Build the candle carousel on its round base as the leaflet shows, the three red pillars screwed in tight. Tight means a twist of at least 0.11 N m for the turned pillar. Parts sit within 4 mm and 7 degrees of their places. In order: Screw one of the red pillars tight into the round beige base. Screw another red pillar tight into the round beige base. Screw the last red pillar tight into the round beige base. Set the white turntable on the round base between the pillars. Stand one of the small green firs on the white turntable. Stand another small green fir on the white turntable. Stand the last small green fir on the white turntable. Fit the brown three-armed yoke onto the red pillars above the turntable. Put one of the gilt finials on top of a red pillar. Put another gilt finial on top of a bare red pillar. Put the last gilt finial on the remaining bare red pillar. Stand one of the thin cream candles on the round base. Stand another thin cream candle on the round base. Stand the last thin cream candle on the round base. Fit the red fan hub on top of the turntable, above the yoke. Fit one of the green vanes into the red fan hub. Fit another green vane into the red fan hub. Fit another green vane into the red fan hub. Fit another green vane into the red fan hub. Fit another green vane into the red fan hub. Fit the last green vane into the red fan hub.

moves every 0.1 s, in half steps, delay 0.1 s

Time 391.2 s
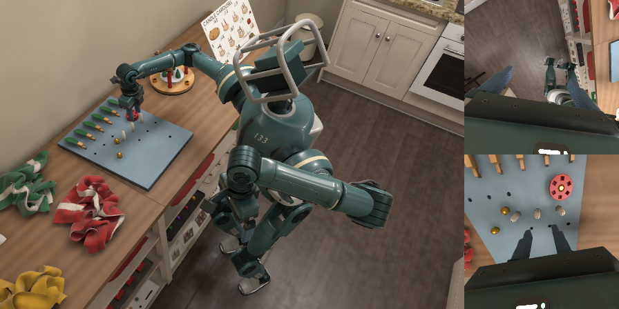C551 R419777513500600500532500595040e474735566 L517697356499600500456499590110e588666352

R466522406500456500500
R467524408500456500500
R468526409498454501500
R470532418498456501500
R475540432500462500500
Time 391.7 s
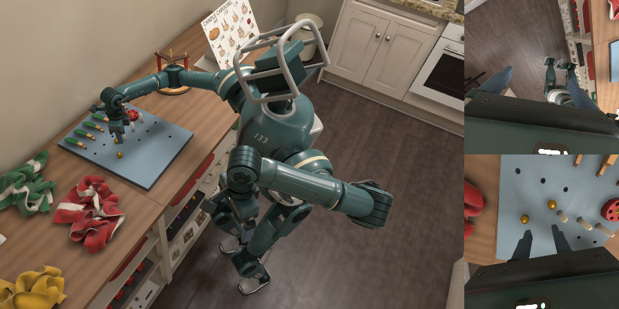C551 R410784487501600500489500599040e459746544 L517697356500600500456499590110e588666352

R484538455501474502500
R493528483
R499518498
hold
hold
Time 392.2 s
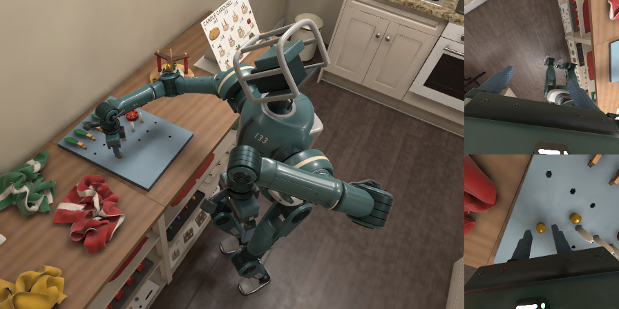C551 R407792479500600501473499596040e456749535 L517697356500600500456499590110e588666352

R500500500
hold
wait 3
R504508499497500500500
R509516499
R506526498
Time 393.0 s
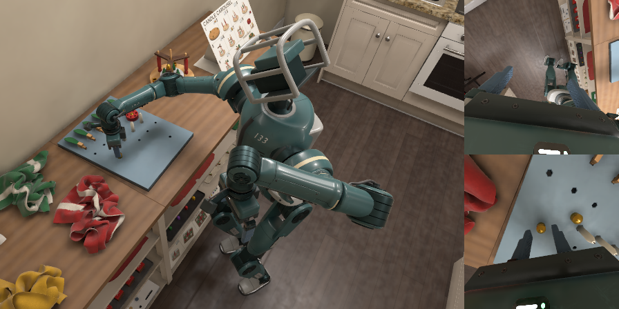C551 R408793479500600500473500596040e456750535 L517697356500600500456499590110e588666352

R502530499500498500500
R502528499
R503524500
R500514500
hold
